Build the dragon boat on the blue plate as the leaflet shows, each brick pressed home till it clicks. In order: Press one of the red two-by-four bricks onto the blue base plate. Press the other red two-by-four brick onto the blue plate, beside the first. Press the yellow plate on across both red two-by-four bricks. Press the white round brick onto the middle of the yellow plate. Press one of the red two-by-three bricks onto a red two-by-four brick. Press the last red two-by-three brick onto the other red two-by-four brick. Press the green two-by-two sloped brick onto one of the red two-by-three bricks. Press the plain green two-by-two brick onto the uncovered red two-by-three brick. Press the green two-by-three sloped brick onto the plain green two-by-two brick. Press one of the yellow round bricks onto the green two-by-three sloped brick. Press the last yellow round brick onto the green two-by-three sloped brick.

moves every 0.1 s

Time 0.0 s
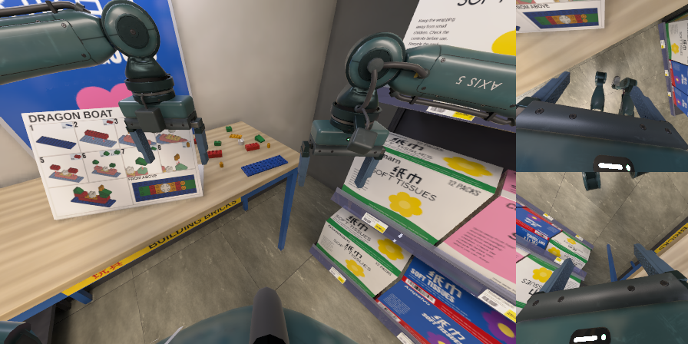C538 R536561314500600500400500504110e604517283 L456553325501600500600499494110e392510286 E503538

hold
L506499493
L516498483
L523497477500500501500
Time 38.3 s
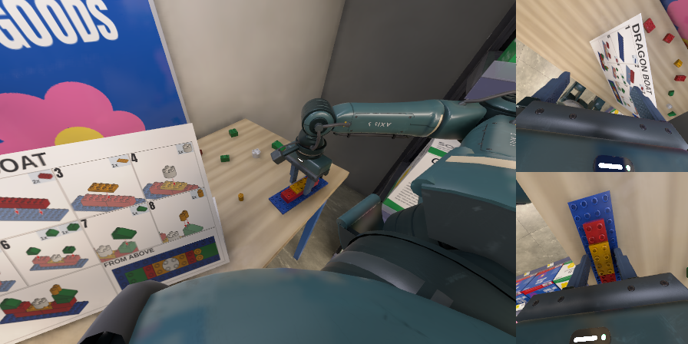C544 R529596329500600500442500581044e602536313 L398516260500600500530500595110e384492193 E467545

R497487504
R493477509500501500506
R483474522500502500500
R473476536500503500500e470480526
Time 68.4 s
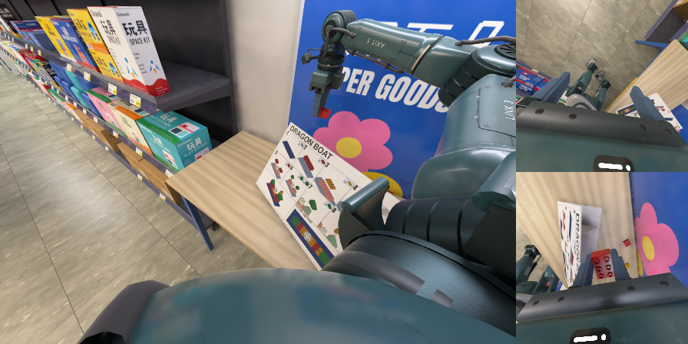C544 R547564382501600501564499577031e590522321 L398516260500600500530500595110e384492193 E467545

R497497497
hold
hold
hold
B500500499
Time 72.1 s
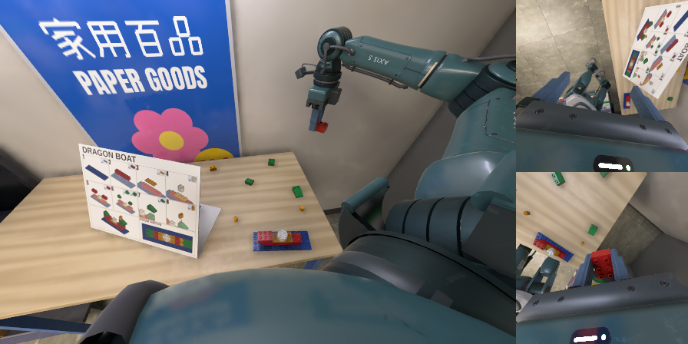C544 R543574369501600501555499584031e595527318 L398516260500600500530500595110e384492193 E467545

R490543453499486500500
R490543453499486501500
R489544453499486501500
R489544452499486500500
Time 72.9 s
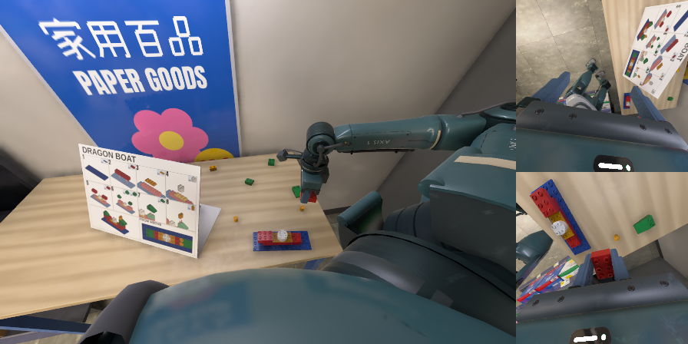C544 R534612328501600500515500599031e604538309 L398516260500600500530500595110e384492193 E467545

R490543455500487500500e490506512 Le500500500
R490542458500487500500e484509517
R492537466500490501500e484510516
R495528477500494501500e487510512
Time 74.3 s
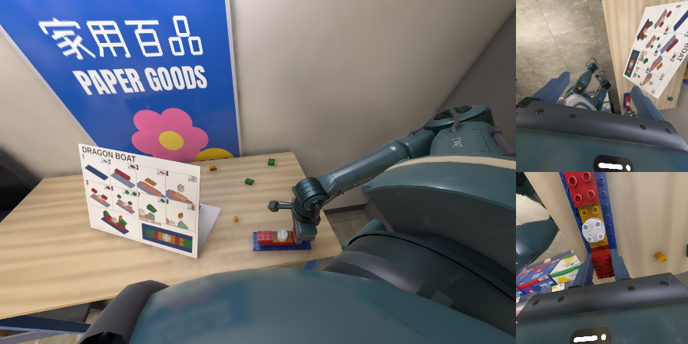C544 R529635310501600500498500600031e595545319 L398516260499600500530500595110e384492193 E467545

R499503500500500501500
hold
hold
hold
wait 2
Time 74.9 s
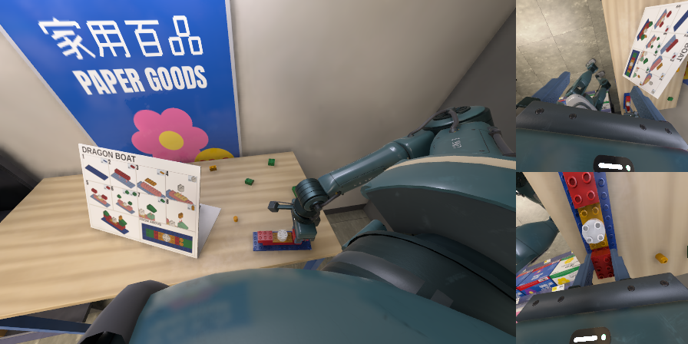C544 R529635310500600500498500600031e595545319 L398516260500600500530500595110e384492193 E467545

R498499499
R496500499
R497501500
R499502500
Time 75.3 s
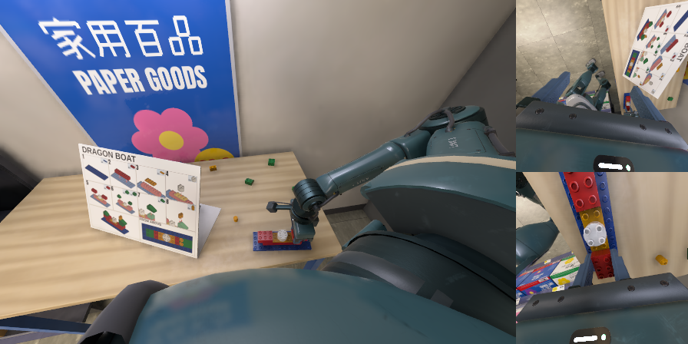C544 R528635310500600500498500600031e594545320 L398516260500600500530500595110e384492193 E467545

R500503500
R500504500
R500506500
R500510500
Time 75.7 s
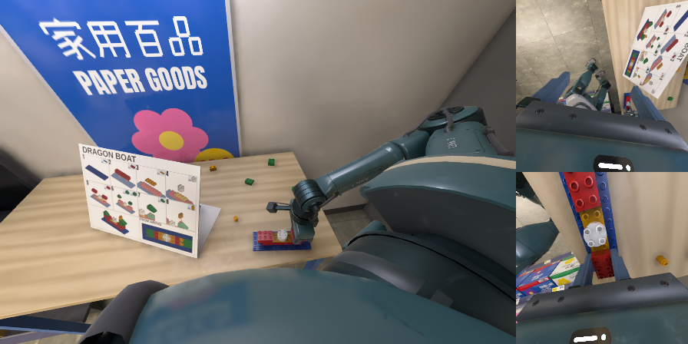C544 R528635310500600500498500600031e594545320 L398516260499600500530500595110e384492194 E467545

hold
R500510500
hold
hold
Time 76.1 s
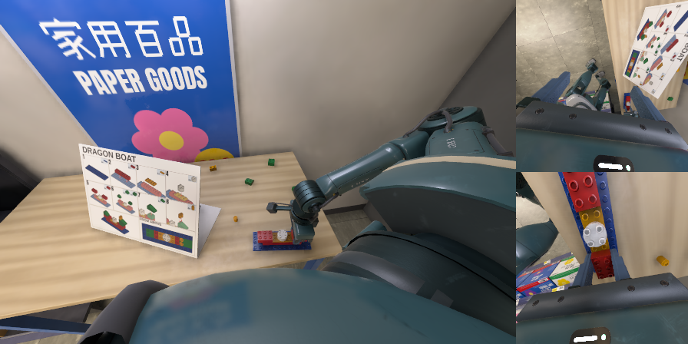C544 R528636310500600501498499600031e594546320 L398516260500600500530500595110e384492194 E467545

hold
R500504500
R500499500
R499498500
hold
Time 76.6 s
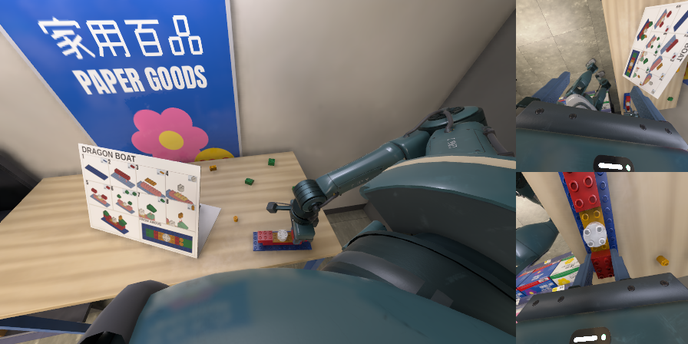C544 R528635309500600500498500600031e594545320 L398516260500600500530500595110e384492193 E467545

R499501500
R500504500
R500506500
R501507500
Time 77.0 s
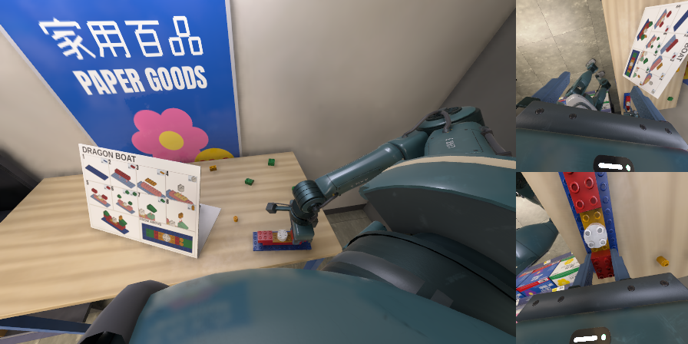C544 R528636310500600501498499600031e593546321 L398516260499600500530500595110e384492194 E467545

R501508500
hold
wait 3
R501503500
R501499500
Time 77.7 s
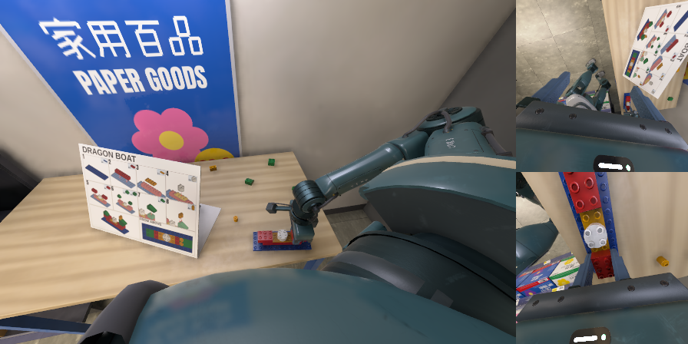C544 R528636310500600500498499600031e594546320 L398516260500600500530500595110e384492193 E467545

R502498501
R502498501
R501499501
hold
hold
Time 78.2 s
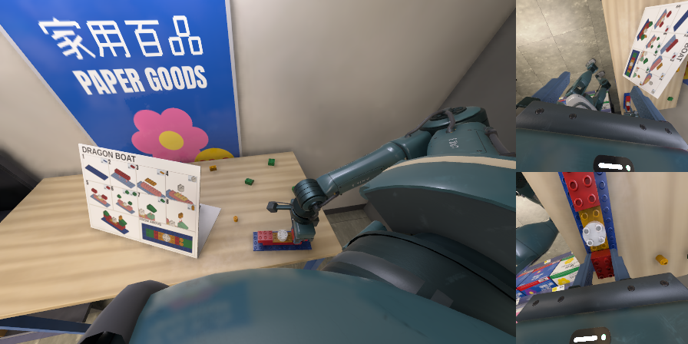C544 R528635310500600500498500600031e594545319 L398516260499600500530500595110e384492193 E467545

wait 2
R501501500
R501503500
R500504500
R500504500
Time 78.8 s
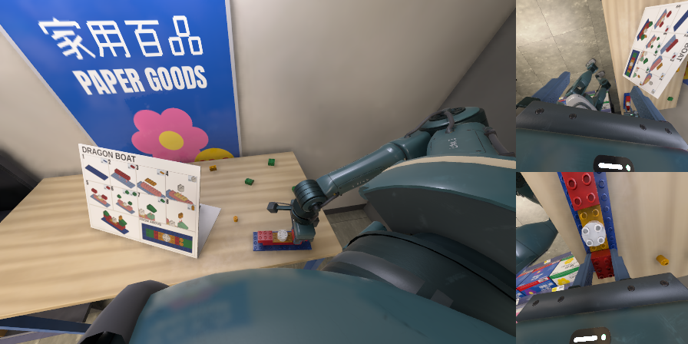C544 R528636310500600500498500600031e594546320 L398516260499600500530500595110e384492193 E467545

R500504500
R500506500
hold
hold
hold
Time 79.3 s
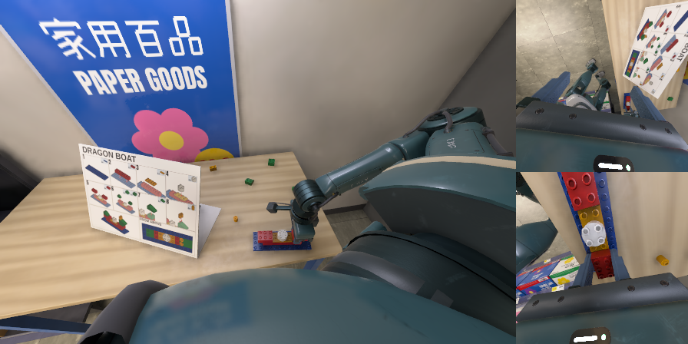C544 R528636310501600500498500600031e594546320 L398516260500600500530500595110e384492194 E467545

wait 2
R500502500
R500499500
R500498500
hold
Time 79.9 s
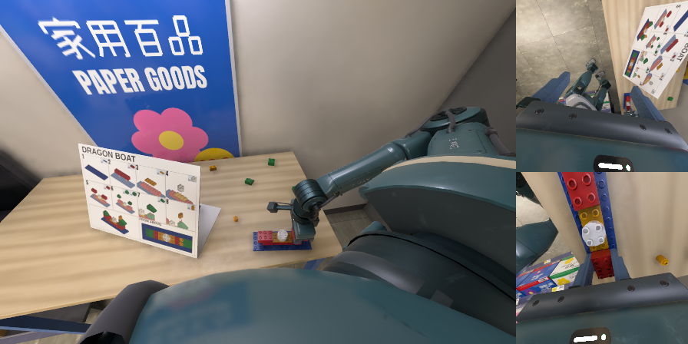C544 R528635310500600500498500600031e594546319 L398516260500600500530500595110e384492193 E467545

R500501499
R500504499
R500505500
R500505500
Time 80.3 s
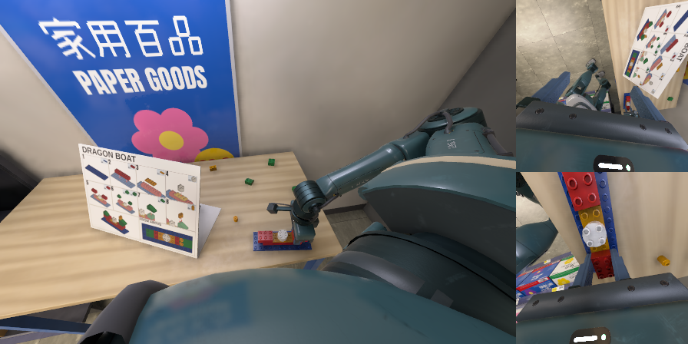C544 R528636310500600500498500600031e594546320 L398516260499600500530500595110e384492193 E467545

R500505500
hold
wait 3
R500505500
R500507500
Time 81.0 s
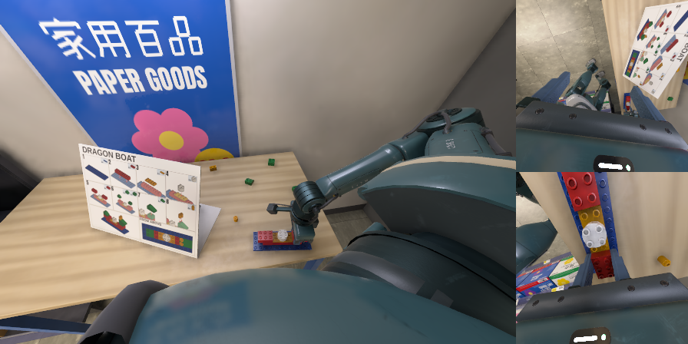C544 R528637310500600501498499600031e594546320 L398516260500600500530500595110e384492194 E467545

R500508500
R500509500
hold
R501508500
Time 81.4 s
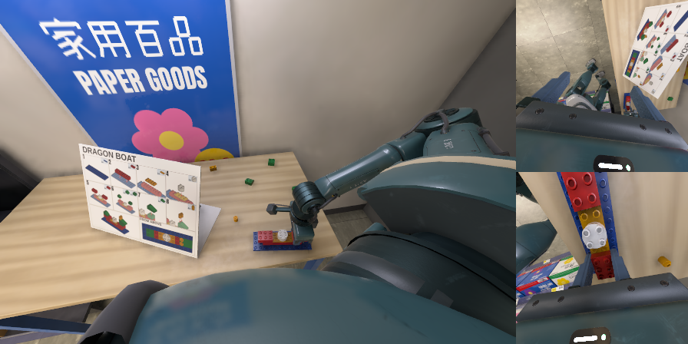C544 R528637310501600500498500600031e593546321 L398516260500600500530500595110e384492194 E467545

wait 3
R501509500
hold
R501510500
R501511500
hold
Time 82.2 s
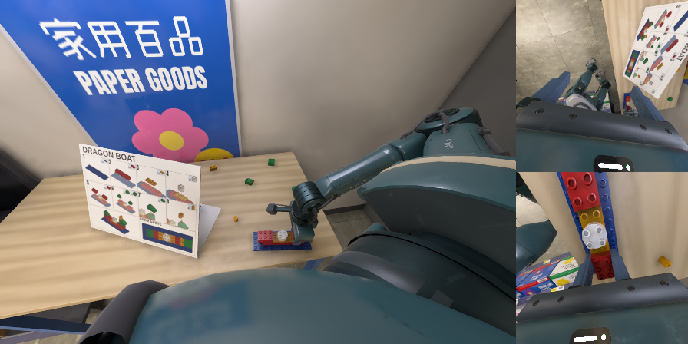C544 R528637310500600500498500600031e593547321 L398516260500600500530500595110e384492194 E467545

hold
hold
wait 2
R501506500
R501502500500500500513
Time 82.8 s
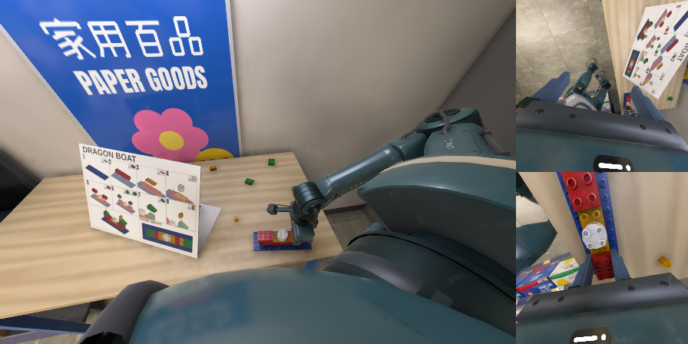C544 R528637310500600501498499600031e594546320 L398516260500600500530500595110e384492194 E467545

R501501500
hold
hold
R500497500
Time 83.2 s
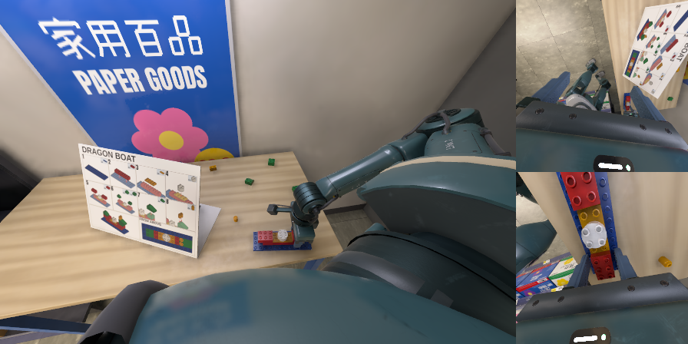C544 R529638310500600501498499600044e594546320 L398516260500600500530500595110e384492193 E467545

R499485501
R498471504500499500506
R494458513500494500500
R489452524500489500500e504484498
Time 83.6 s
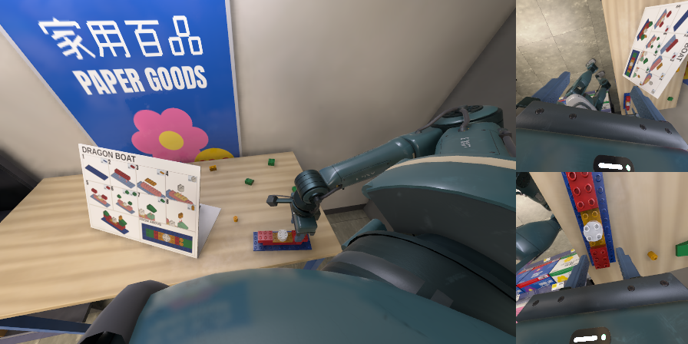C544 R527626312500600501494499600050e597543317 L398516260499600500530500595110e384492193 E467545

R483465539499483499500
R478483552499478499500
R475500557500475500500
R474510557500474500500
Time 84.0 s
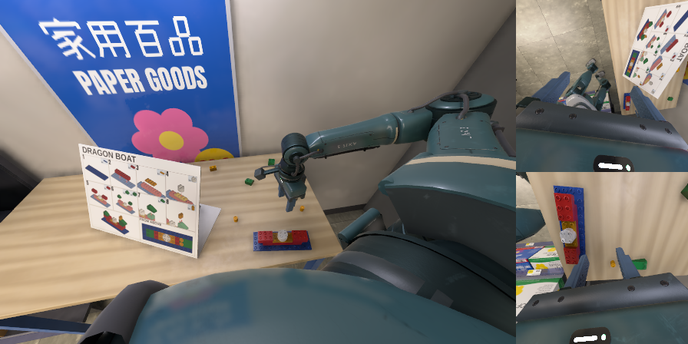C544 R519617332500600500464500593050e590539323 L398516260499600500530500595110e384492193 E467545

R472517555500474500500e461500525
R469519555500474500500
R467520553501474500500
R466521551501474500500
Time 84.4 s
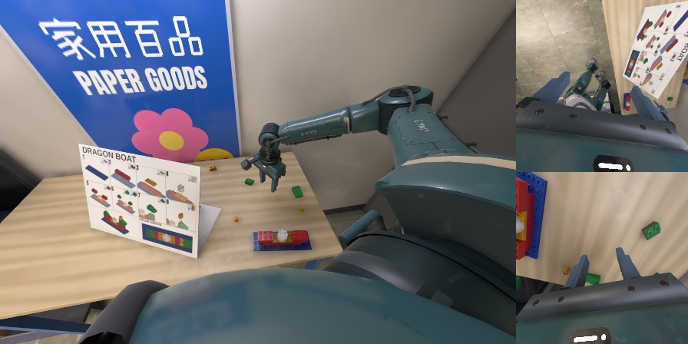C544 R506624356500600499431500573050e572541334 L398516260499600500530500595110e384492193 E467545

R465522549501474500500
R465522546500475500500
R471519535501480500500
R479514525501486500500
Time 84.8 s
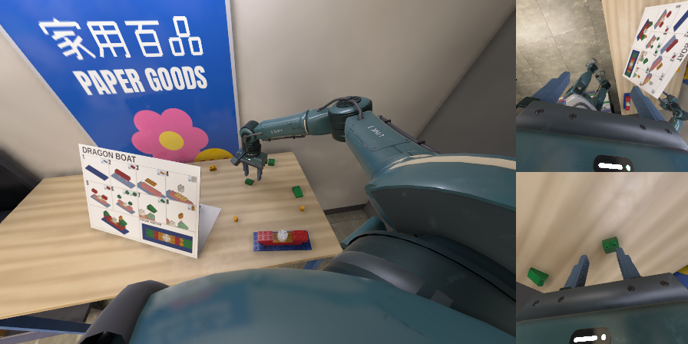C544 R491633375500600499410500544050e550548338 L398516260499600500530500595110e384492193 E467545

R490507513501493500500
R497503504
hold
hold
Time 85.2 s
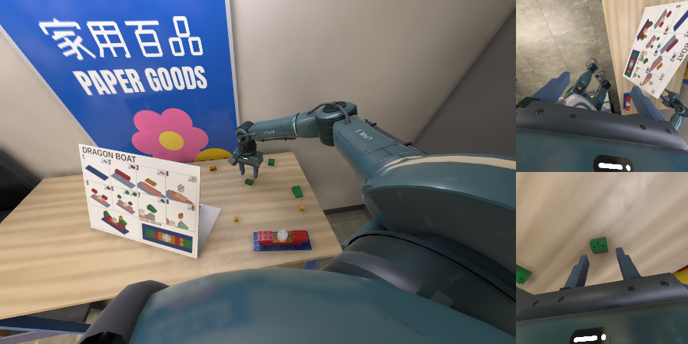C544 R488634379500600500408500539050e545550338 L398516260499600500530500595110e384492193 E467545

hold
R499506498500502500496
R499512495500504500500
R499515496
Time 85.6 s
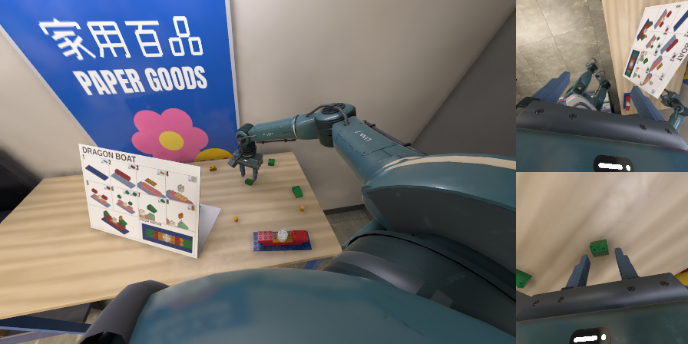C544 R488637378500600500409500542046e545552338 L398516260500600500530500595110e384492193 E467545

R500516498
R500515500
R500513500
R500508500
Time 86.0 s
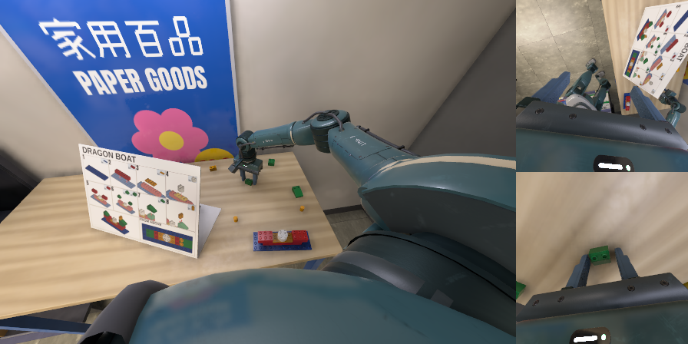C544 R488643377500600500409500542046e543555337 L398516260500600500530500595110e384492193 E467545

hold
R500502500500500500460
R500502500500500499460
R501502500500500499460
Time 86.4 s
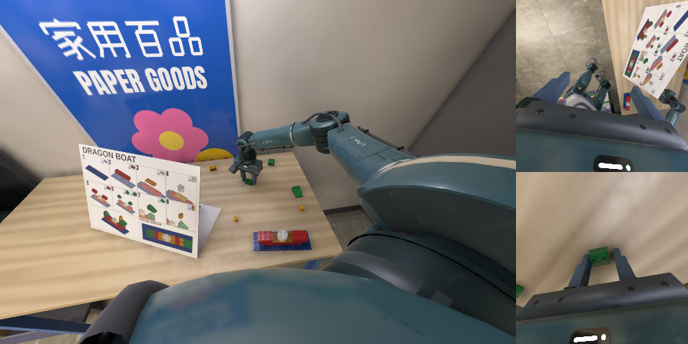C544 R488644378499600501409499542036e542555337 L398516260499600500530500595110e384493193 E467545

R502502499500500499464
hold
hold
hold
hold
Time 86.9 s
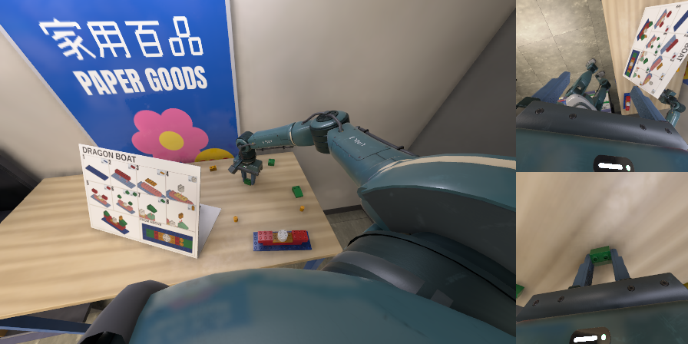C544 R488644378500600501409499542031e543555337 L398516260500600500530500595110e384492193 E467545

R507496489
R513489477e524484503
R517480467
R520476460
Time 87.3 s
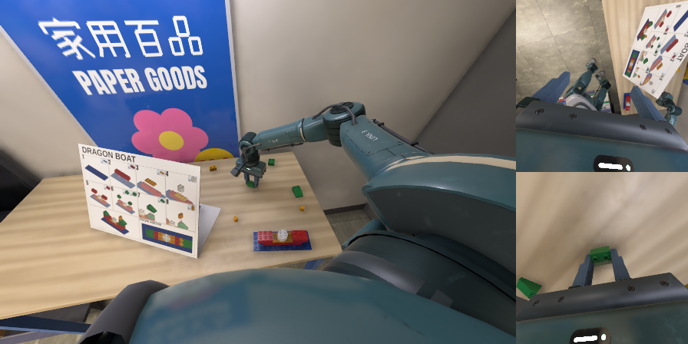C544 R492639369500600501409500542031e552549338 L398516260500600500530500595110e384492193 E467545

R517479465
R513485475499500500500
R507492487
R502498496
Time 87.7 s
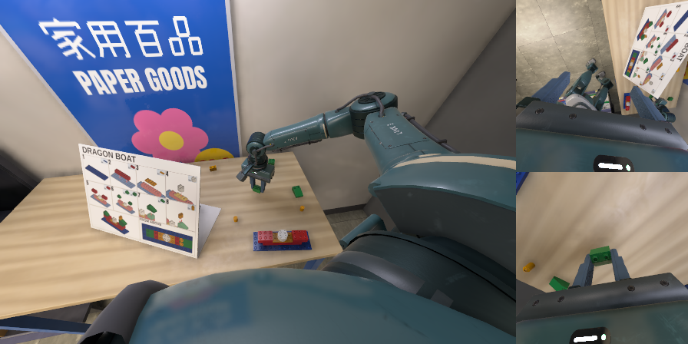C544 R498632357500600501409500542031e563545337 L398516260500600500530500595110e384492193 E467545

hold
hold
B501500500
B509497500
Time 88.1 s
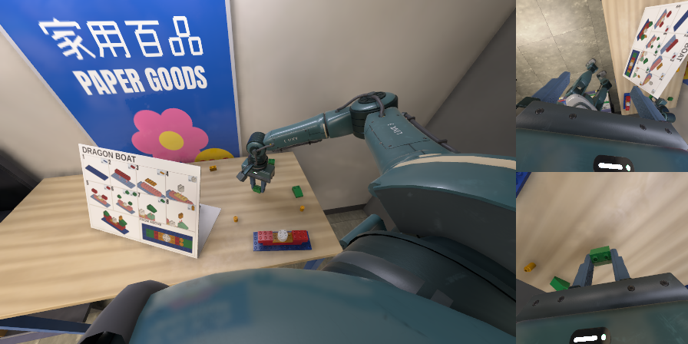C544 R498632357500600500409500542031e563545337 L398516260499600500530500595110e384492193 E467545

B520492501
B527488501
B524490500
B512495500
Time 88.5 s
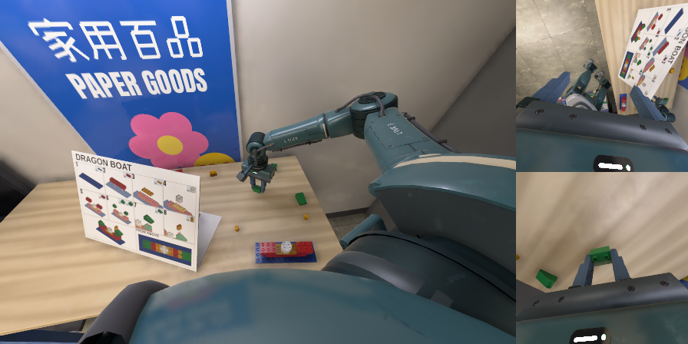C545 R498633357500600500409500542031e563545335 L398516260500600500530501595110e384492192 E467545

hold
hold
hold
hold
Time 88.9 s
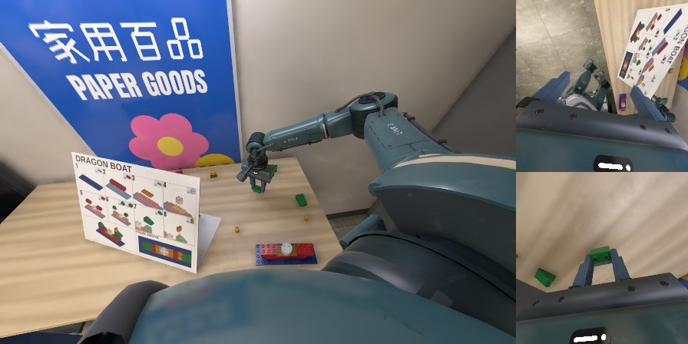C544 R498632357500600500409500542031e563545337 L398516260500600500530500595110e384492193 E467545

hold
hold
R501499488500506500500
R502498475500514500500
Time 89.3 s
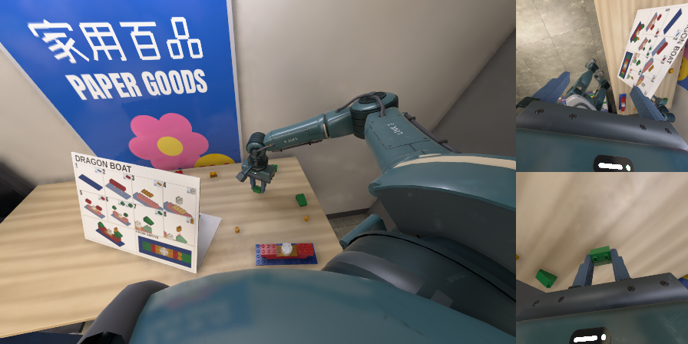C544 R498632355500600500411500545031e563545336 L398516260500600500530500595110e384492193 E467545

R504496461500521500500
R505494451500527500500
R505494446500530500500
R505495444500531500500
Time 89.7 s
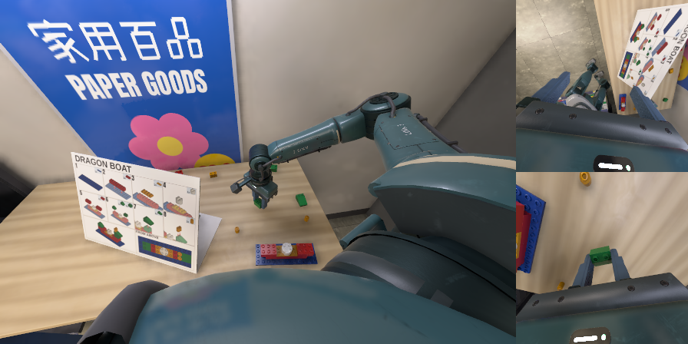C544 R500630335500600500433500575031e569544335 L398516260500600500530500595110e384492193 E467545

R505496443500531501500e505504498
R505496444500531501500e501504500
R505497446500531500500
R505499449499529500500
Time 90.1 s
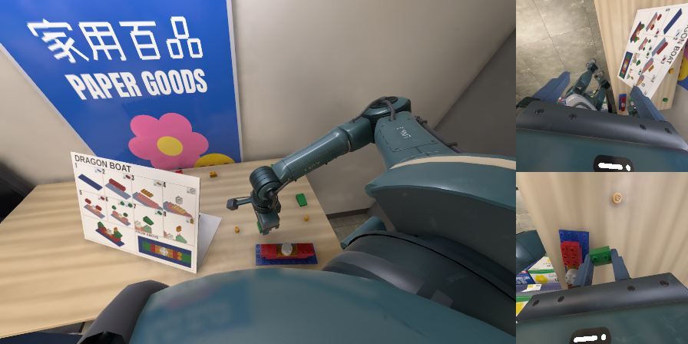C544 R502628311500600501473499596031e569547334 L398516260500600500530500595110e384492193 E467545

R504502460499523500500
R502505473500516500500
R501504486500508500500
hold
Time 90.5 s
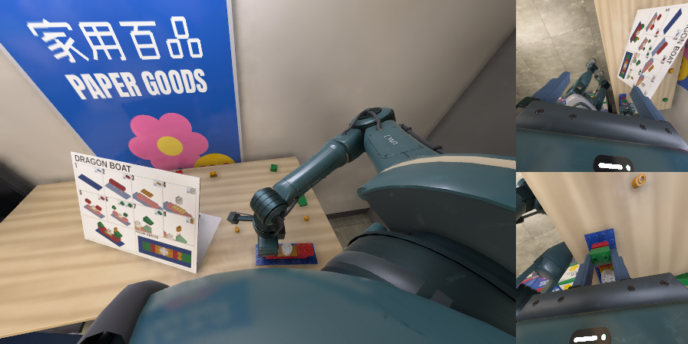C544 R504629298500600501498499600031e565552335 L398516260500600500530500595110e384492193 E467545

hold
hold
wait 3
R501501501
R502502502
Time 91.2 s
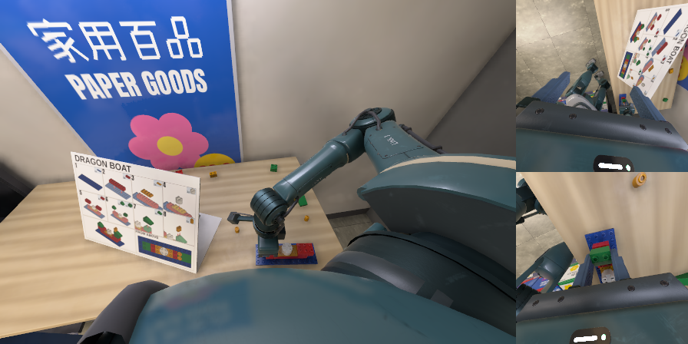C544 R504630298500600500498500600031e566552335 L398516260500600500530500595110e384492193 E467545

R502503501
R501503500
R500503500
R500504500
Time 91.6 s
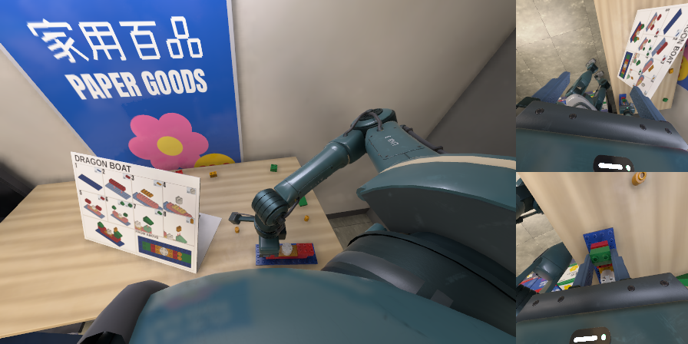C544 R504631299500600500498500600031e566553334 L398516260500600500530500595110e384492193 E467545

R500505500
R500507500
hold
hold
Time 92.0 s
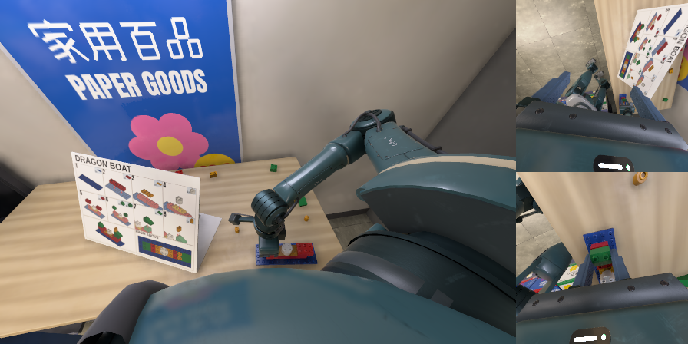C544 R504631299500600500498500600031e566553335 L398516260499600500530500595110e384492193 E467545

hold
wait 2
R500503500
R500499500
R500497499500501500500
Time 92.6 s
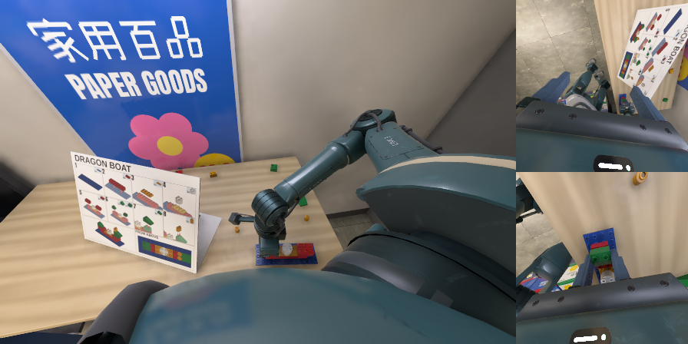C544 R504631299500600500498500600031e566553334 L398516260500600500530500595110e384492193 E467545

R500498499
R500501499
R500504500
R500505500
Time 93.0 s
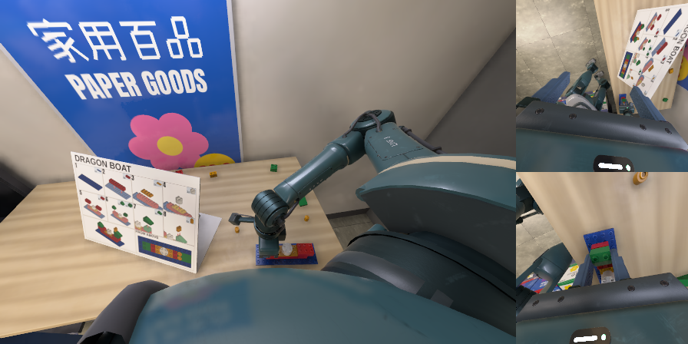C544 R504632298500600500499500600031e566554334 L398516260499600500530500595110e384492193 E467545

R501505500
hold
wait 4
R501505500
R501507500
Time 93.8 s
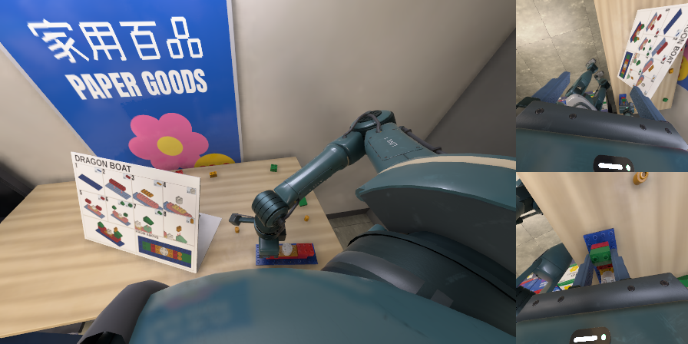C544 R504632299500600500499500600031e566554334 L398516260500600500530500595110e384492193 E467545

R501507500
R501506500
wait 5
R501503500
R501501500500501500513
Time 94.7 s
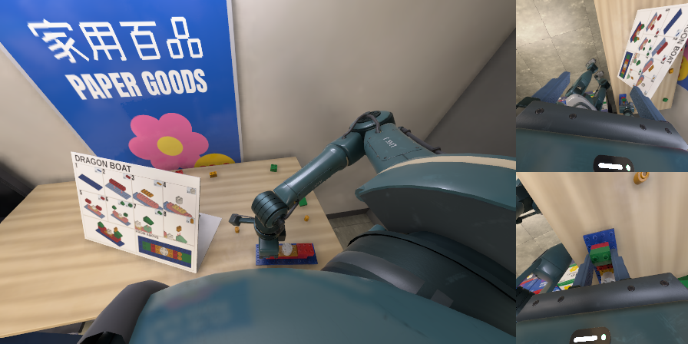C544 R504632299500600500499500600031e566554334 L398516260500600500530500595110e384492193 E467545

R501500500
hold
hold
R500497500e499495501
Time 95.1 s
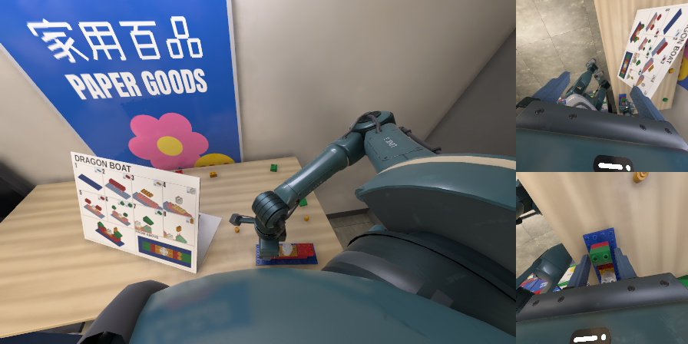C544 R505632298500600500499500600044e566554334 L398516260500600500530500595110e384492193 E467545

R500485500
R498469501
R493452506
R489440511
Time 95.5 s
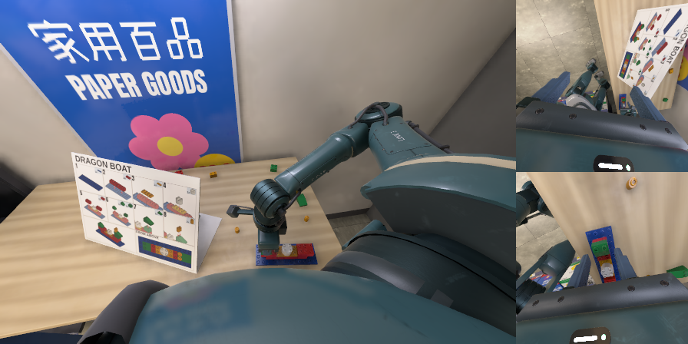C544 R503620299500600501499499600044e567548335 L398516260499600500530500595110e384492193 E467545

R489435511e500464503
R492433509e502463500 Le501499500
R501434509500501500500e511466495
R511439511499502500506e521473489
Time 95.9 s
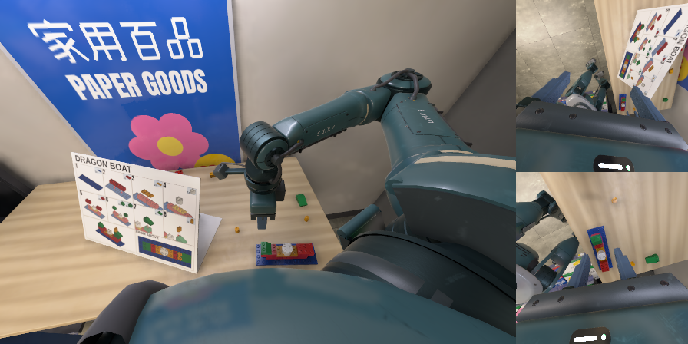C544 R501591304500600501500499600044e570532334 L398516260500600500530500595110e384492193 E467545

R514447522499503500500
R513456536500504499500
R510470551500504499500
R508482561500505499500
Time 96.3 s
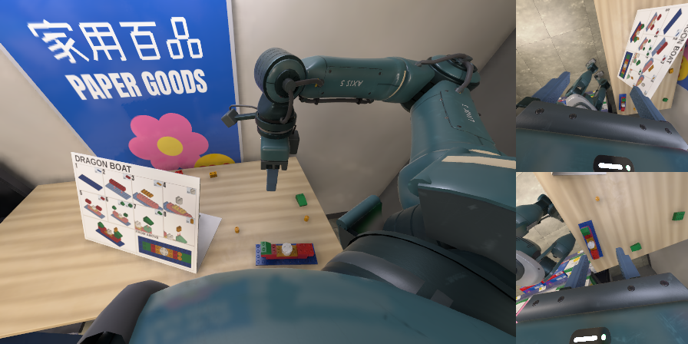C544 R506572319500600500505500600050e580527329 L398516260499600500530500595110e384492193 E467545

R508492565500505499500
R507498567500506500500
R507501566501506500500e496500502
R507502568501506499500e490497505
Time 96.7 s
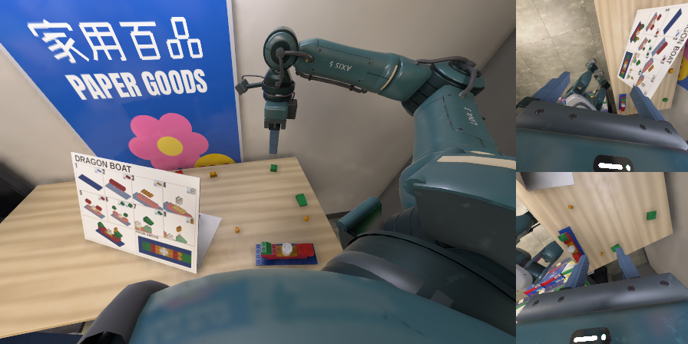C544 R509569347500600499513501599050e581529329 L398516260499600500530500595110e384492193 E467545

R507502567501505499500
R507504567501505500500
R507511565501505500500
R507519563501505499500
